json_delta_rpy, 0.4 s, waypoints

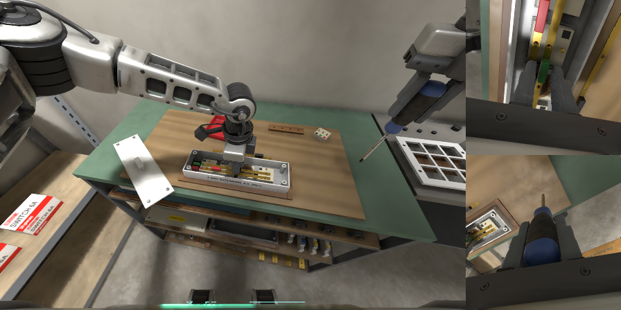R 370 -315 266, 0 0 -100, -47 -88 0, 29. L 405 -11 52, 0 0 -100, 98 -18 0, 19. Base. Head 0 50. Camera 117 0 450, 64 0 -77, 0 -100 0

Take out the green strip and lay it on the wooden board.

{"right": {"position": {"x": 0.1, "y": 0.0, "z": -0.1}, "grip": 0.00}, "left": {"position": {"x": 0.7, "y": 0.4, "z": 7.4}, "grip": 0.00}, "base": {"forward": -0.1, "left": 0.0, "turn_left": 0.0}, "head": {"pan": 0.0, "tilt": -0.1}}
